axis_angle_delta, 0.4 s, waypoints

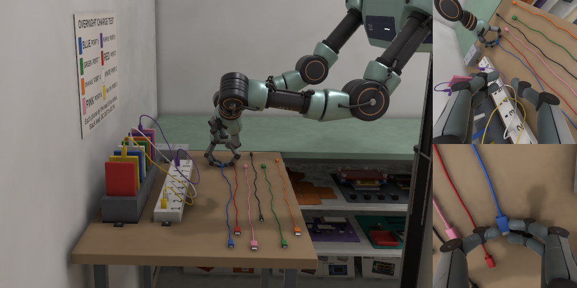R 565 -202 859, 0 0 -100, 96 -26 0, 9, tips 0 -15 129, 12 13 130, -12 11 129. L 576 111 1045, 5 -72 -69, -58 54 -61, 20, tips 0 19 146, 12 -18 146, -12 -18 147. Base. Camera 643 1406 1398, -3 -96 -27, -100 3 1

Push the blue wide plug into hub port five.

right position: 0.2 1.4 3.1; rotation: 0.09 -0.07 0.99 0.5; gripper: 0.0; thumb: 0.0 0.6 -0.3; index: 0.0 -0.6 -0.3; middle: 0.0 -0.4 -0.2
left position: 1.3 -1.7 -0.2; rotation: 0.99 0.09 -0.10 0.4; gripper: 2.0; thumb: 0.0 0.0 -0.1; index: 0.0 0.0 0.0; middle: 0.0 0.1 0.0
base: 0.0 0.1 0.0
